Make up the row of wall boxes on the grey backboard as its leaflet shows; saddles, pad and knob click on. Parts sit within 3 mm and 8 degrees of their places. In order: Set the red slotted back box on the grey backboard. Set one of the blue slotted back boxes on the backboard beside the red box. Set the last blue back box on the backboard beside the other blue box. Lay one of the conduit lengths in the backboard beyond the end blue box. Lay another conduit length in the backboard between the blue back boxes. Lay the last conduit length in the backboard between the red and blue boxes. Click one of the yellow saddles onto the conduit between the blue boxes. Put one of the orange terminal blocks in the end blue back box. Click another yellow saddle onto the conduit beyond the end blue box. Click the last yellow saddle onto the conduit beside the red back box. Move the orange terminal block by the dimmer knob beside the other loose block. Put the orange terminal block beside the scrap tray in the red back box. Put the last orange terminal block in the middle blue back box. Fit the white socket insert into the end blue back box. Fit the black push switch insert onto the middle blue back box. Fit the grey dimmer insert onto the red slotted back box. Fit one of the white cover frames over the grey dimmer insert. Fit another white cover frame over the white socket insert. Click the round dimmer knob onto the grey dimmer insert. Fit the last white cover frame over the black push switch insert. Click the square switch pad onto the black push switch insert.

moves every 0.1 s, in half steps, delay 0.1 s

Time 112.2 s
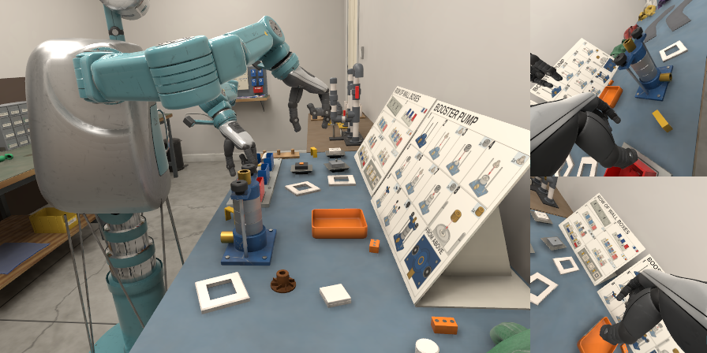C518 R525537453500600500598500522033t515513624i515580625m506544574e470501382 L478568461500600500424500565035t515488624i515419625m506457574e462522549

L473526447498512499500e488526454
L482536465500510500500e483544471
L491538482500508500500e480552487
L496532492e480546497
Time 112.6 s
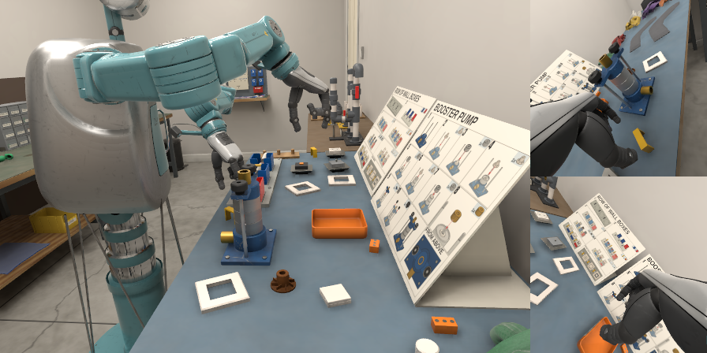C518 R525537453500600500598500522033t515513624i515580625m506544574e470501382 L473574451500600500429500571035t515488624i515419625m506457574e459530541

L498522499e486530502
L500514500
L502510501
hold
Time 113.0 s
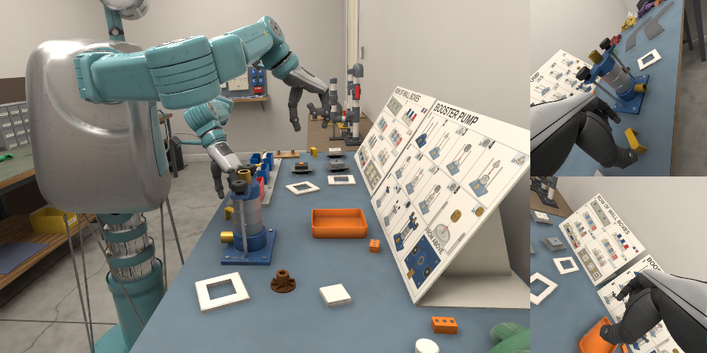C518 R525537453500600500598500522033t515513624i515580625m506544574e470501382 L472579450500600500430500572035t515488624i515419625m506457574e457534541

hold
hold
L500512500500502500500e490518502
L500526500e482534501
L500530500e483532502
